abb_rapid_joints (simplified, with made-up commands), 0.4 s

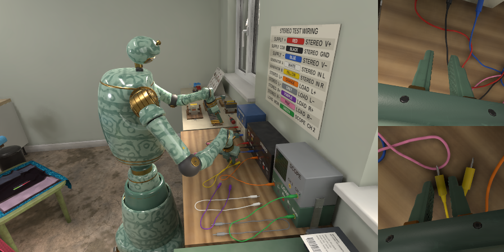R joints 34 35 -44 100 68 -84 22, 496 -169 15, 29 28 -91, 69 -72 0, 23. L joints 52 27 -48 100 73 -111 73, 560 151 130, 39 -7 -92, -19 -98 -1, 23. Torso joints 314. Base. Camera 54 -1134 707, 20 89 -41, 97 -24 -7
T_ROB_R: MoveAbsJ [33.9,34.9,-43.8,100.0,68.2,-84.4,22.0], v10, fine, tool0;
T_ROB_R: g_MoveTo 22.6;
T_ROB_L: MoveAbsJ [52.2,27.3,-47.7,100.1,72.6,-111.4,73.1], v10, fine, tool0;
T_ROB_L: g_MoveTo 22.6;
Set_torso [314.4];
Set_base [0.0,0.0,0.0];

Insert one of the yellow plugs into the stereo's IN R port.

T_ROB_R: MoveAbsJ [34.0,34.9,-43.8,99.9,68.3,-84.5,22.0], v10, fine, tool0;
T_ROB_R: g_MoveTo 0.0;
